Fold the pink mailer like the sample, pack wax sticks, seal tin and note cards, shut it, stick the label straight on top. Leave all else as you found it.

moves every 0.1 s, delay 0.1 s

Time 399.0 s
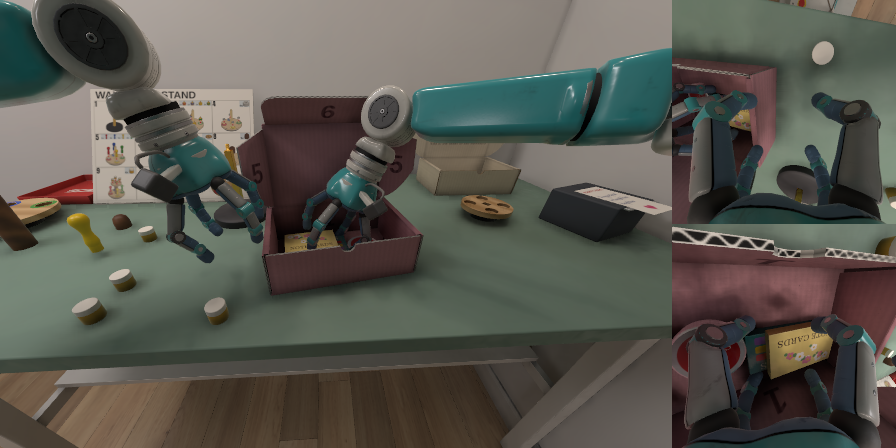C530 R497559338457590492424468556080t500452623i546500623m500546623r453500623e577501298 L462544323529595508452522415080t500547623i546500623m500454623r454500623e386502279 E497530

L490499515501503497500
Rt500497501 L496500517
L505501512500500500500
L512501506
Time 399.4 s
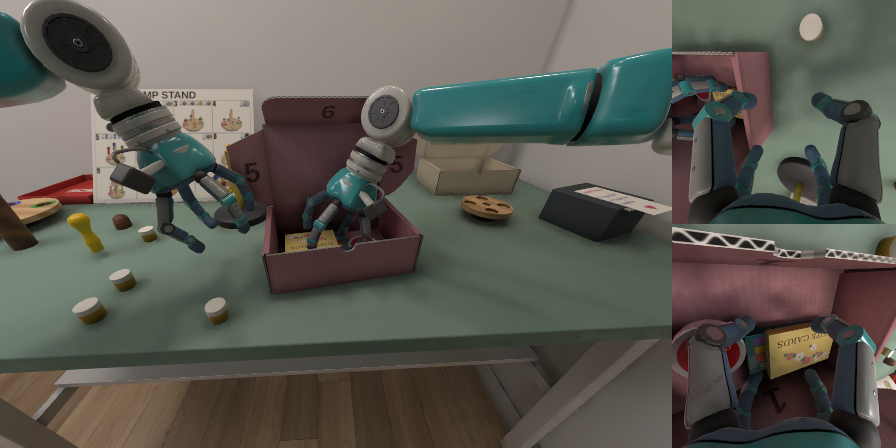C530 R497559338457590492424468556080t500452623i546500623m500546623r453500623e577501299 L458544328535593508449526418079t500547623i546500623m500454623r454500623e384502278 E497530

L513501503m500499501
Rt500497500 L511501503
L508501502
L506501501
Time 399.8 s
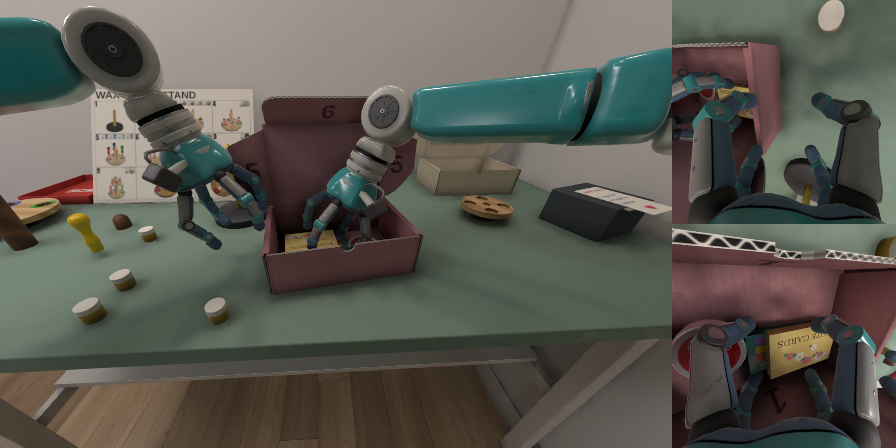C530 R497558338457590492424468556080t500452624i546500623m500546623r453500623e577501299 L462545330534594508449525418080t500547623i546500623m500453623r454500623e388503281 E497530

L504500500m500501499
hold
hold
hold
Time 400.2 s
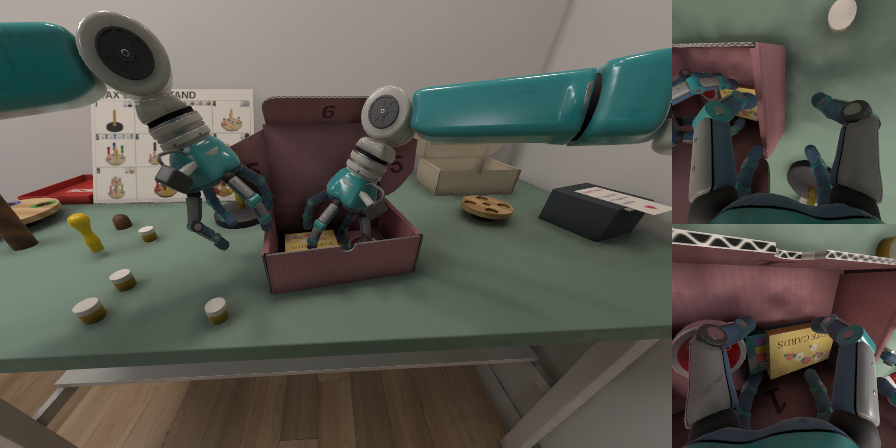C530 R497559338457590492424468556080t500452623i546500623m500546623r453500623e577501299 L464545331534594508449525418080t500547623i546500623m500454623r454500623e389503282 E497530

L501497494
L500495489
L493494487
L485493488499500499500
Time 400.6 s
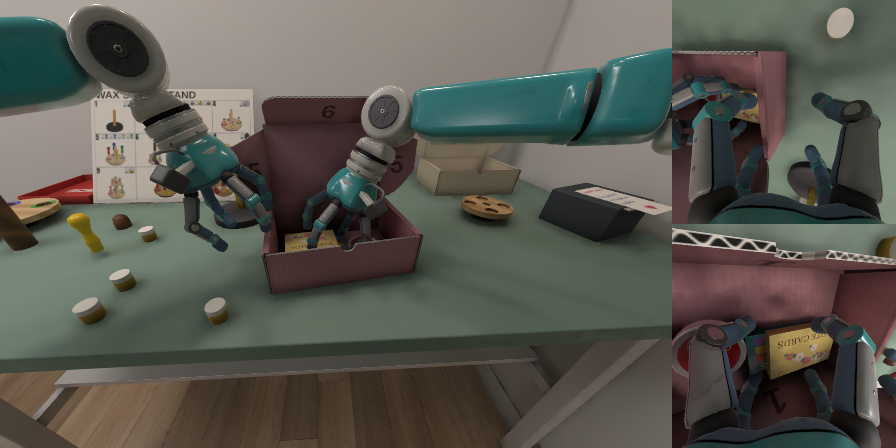C530 R497559338457590492424468556080t500452623i546500623m500546623r453500623e577501298 L465544328534594508449525418080t500547623i546500623m500454623r454500623e388503281 E497530

L478492490
L474491494
Rt500496500 L475492501
L479492509
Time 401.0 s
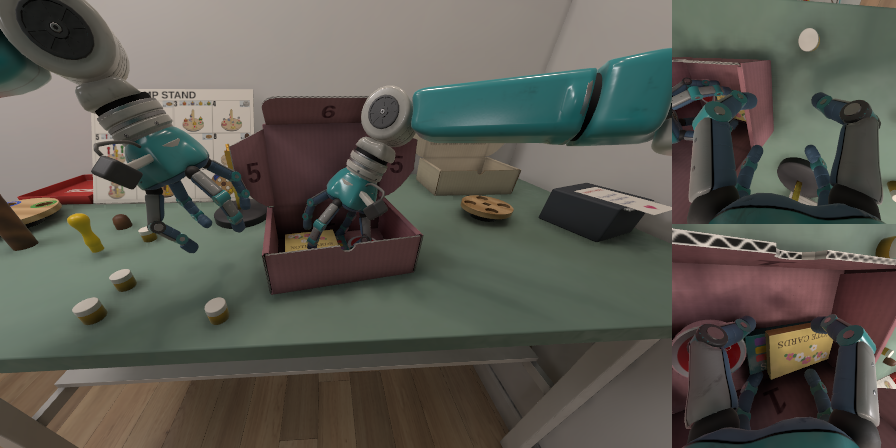C530 R497559338457590492424468556080t500452623i546500623m500546623r453500623e577501299 L456542325535593507450525417080t500547623i546500623m500454623r454500623e381501276 E497530

L487494518
L494496524
L501498522
L505498516
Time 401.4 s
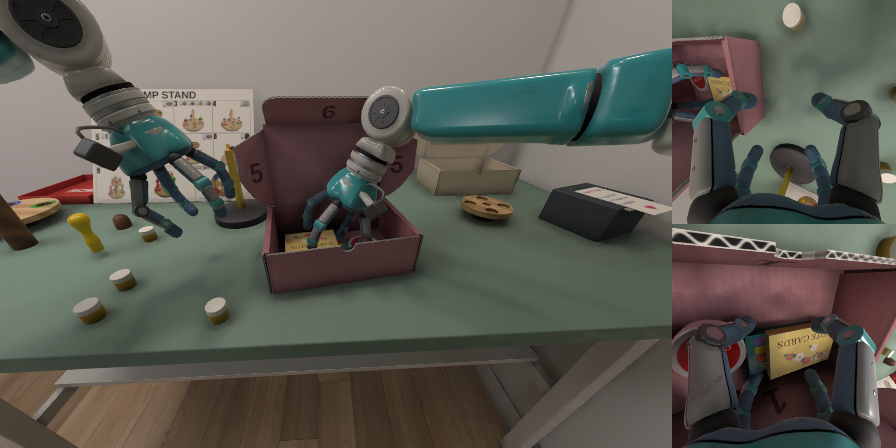C530 R497559338457590492424468556080t500452623i546500623m500546623r453500623e577501298 L450539332535593507450525417080t500547623i546500623m500454623r454500623e380499277 E497530

L511499509
L515500504
L516502499
Rt500496501 L515503496
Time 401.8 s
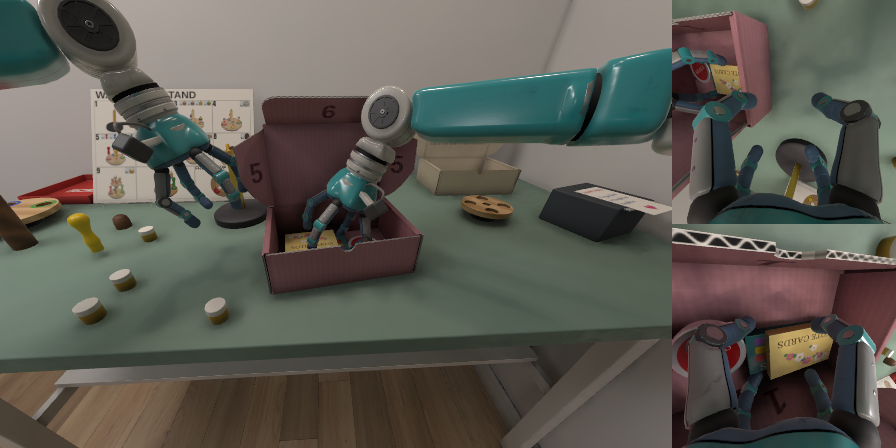C530 R497559338457590492424468556080t500452623i546500623m500546623r453500623e577501298 L454539336535593507449525417080t500547623i546500623m500454623r454500623e385499281 E497530

L514503494
L513503494
L511505493
L510505493
